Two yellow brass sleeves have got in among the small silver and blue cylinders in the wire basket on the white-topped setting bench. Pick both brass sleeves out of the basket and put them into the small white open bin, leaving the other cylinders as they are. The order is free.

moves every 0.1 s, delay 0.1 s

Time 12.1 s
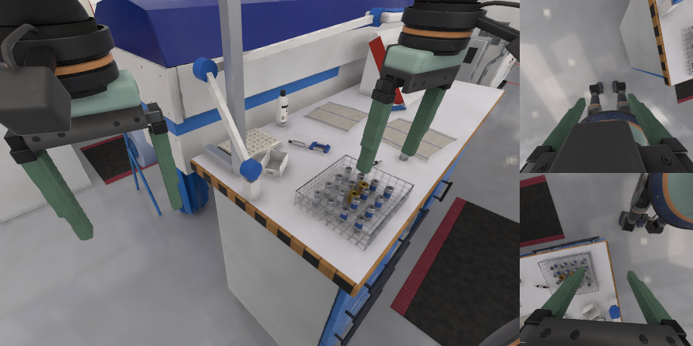C538 R543552323500600500411500454080e601508285 L464553297500600500589500546080e411507251

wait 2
R502500502500502501500
R505499504500506502500
R509499506501509502500
R512500509501512503500
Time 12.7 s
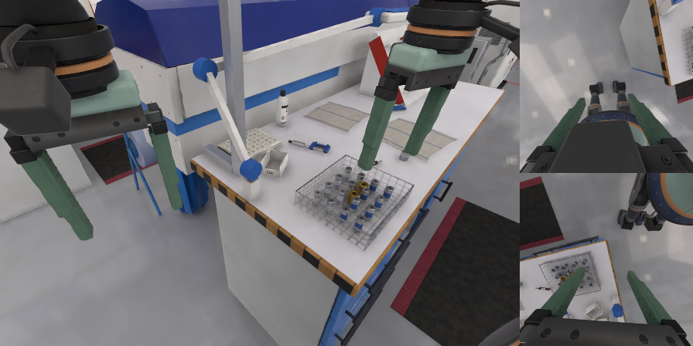C538 R545551325498600500408498461080e603509284 L464553297500600500589500546080e411507251

R515500511501516505500e510510494
R518501513500519506500
R521502514500522507500
R523505515499524507500
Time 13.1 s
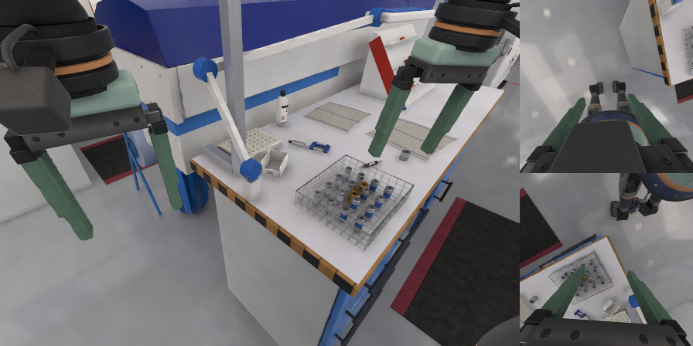C538 R551552329491600502402491483080e606514282 L464553297500600500589500546080e411507251

R524508516498526508500
R524511517496527508500
R524514517495528508500
R522518517494529508500e509526502
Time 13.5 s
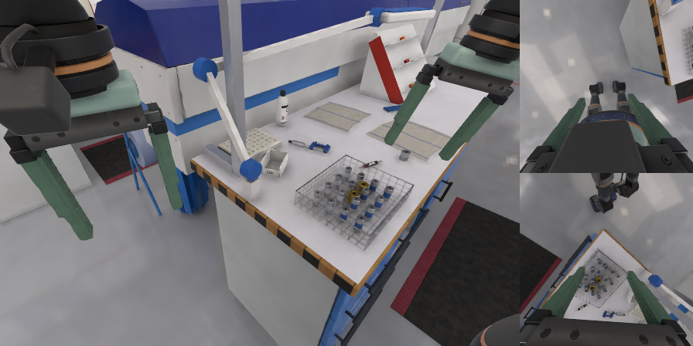C538 R562556337479598504405479523080e613524281 L464553297500600500589500546080e411507251

R519522518492529508500e508530505
R514525518490528507500e504529510
R510527519489527506500e501529514
R505528519489526504500e498526517
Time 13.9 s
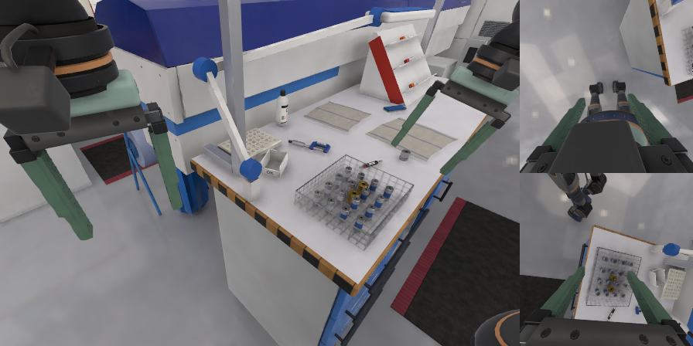C538 R569565344469595502427475564080e616536284 L464553297500600500589500546080e411507251

R500528519488525503500e496524518
R496527519488524501500e493521520
R493525520489522499500
R490523520489521497500e487515524
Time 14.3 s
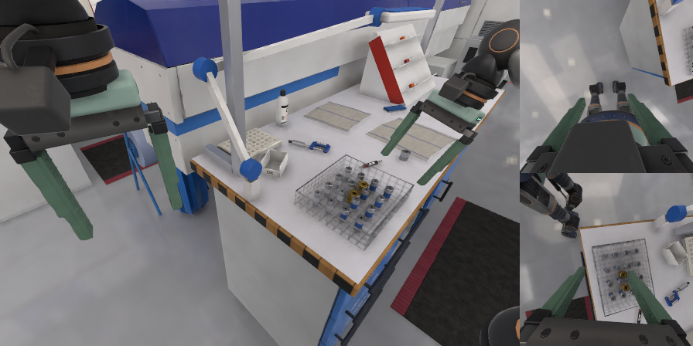C538 R569577353465594498457487589080e614547291 L464553297500600500589500546080e411507251

R488519519490520495500e485509524 Le500498500
R488515518492519493500e485504523
R487510520493521491500e482500524 Le501499500
R488507519494518491500e483496521 Le501499500
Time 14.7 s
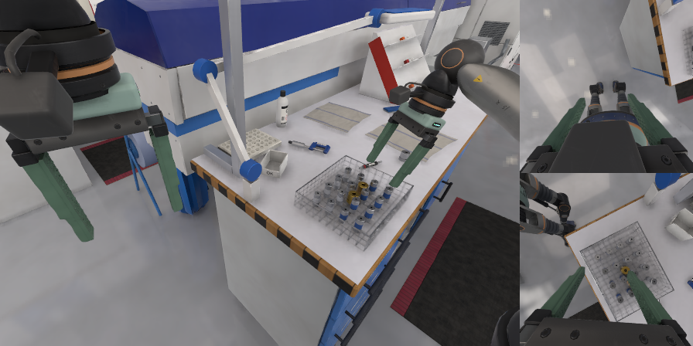C538 R563586362473596493489504599080e605552304 L464553297500600500589500546080e411507251

R492503517497516491500e484493518 Le500501500
R494500516498516490500e485491515 Le501501500
R496497515500515490500e486490513
R497494513501514491500e488488510
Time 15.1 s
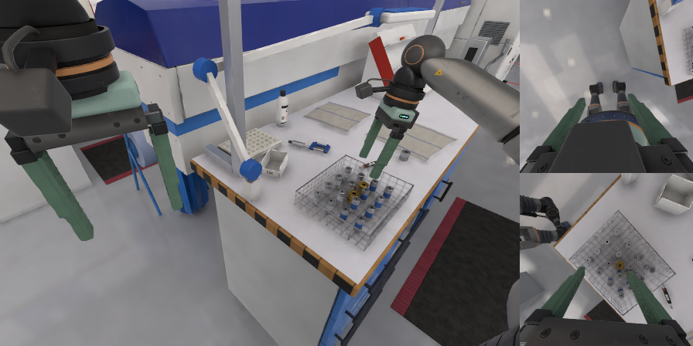C538 R561586369484599494511508599080e600549310 L464553297500600500589500546080e411507251

R499493512501512492500e488489510
R500493511502511493500e490491508
R500494509502509494500e493491504
R501494506502507495500
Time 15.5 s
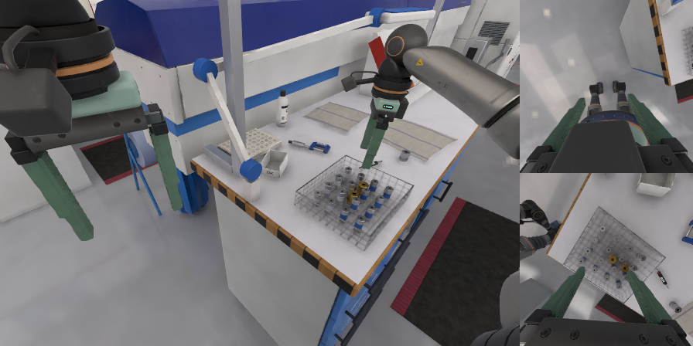C538 R560584374495600498530503595080e595545314 L464553297500600500589500546080e411507250

R501495505502505496500
R501497503501503498500
R500499501500501499500
hold
